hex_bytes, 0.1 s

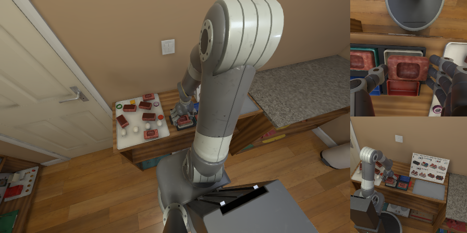R 55 700 443, -1 100 0, -96 -1 -29, 89, tips 0 -58 176, 30 54 178, 0 54 178, -30 54 178. Base. Camera 789, 0 84 55, 100 0 0

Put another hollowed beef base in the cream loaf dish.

7FF7D483780080080082D800800800800800800800800800800800800800800800
